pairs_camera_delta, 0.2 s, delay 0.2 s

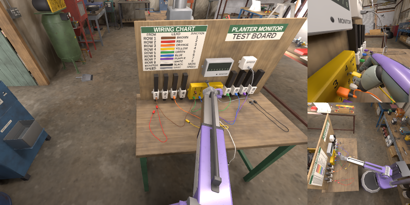R 494 -80 1143, 4 7 100, 99 -10 -3, 0, tips 18 39 122, 15 64 122, 7 32 69, -8 29 63, -17 31 56. Base. Camera 1692, 0 -74 -67

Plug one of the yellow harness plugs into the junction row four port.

position x=-1 y=-6 z=+6 rotation rx=-0.2 ry=+0.0 rz=-0.3 thumb thumb_x=+1 thumb_y=+15 thumb_z=-6 index index_x=+2 index_y=-15 index_z=-4 middle middle_x=+0 middle_y=+1 middle_z=+0 ring ring_x=+0 ring_y=+0 ring_z=-1 little little_x=+1 little_y=+0 little_z=+1
